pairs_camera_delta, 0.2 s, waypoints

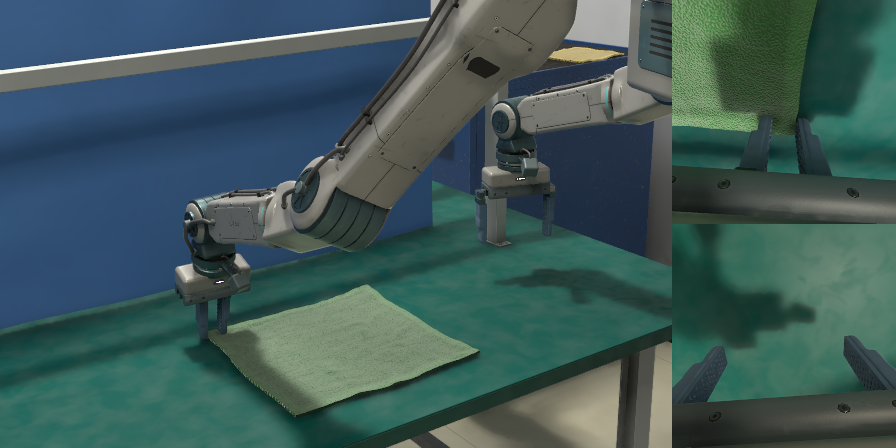R 321 15 1714, 5 95 32, -98 10 -16, 110. L -201 169 1558, -7 85 52, -88 19 -44, 22. Camera 671, -4 -95 -32

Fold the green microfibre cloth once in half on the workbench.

R: position x=+0 y=+0 z=-1 rotation rx=+0.1 ry=+0.0 rz=+0.1 | L: position x=+5 y=+2 z=+3 rotation rx=-0.1 ry=+0.0 rz=+0.0 grip=-12
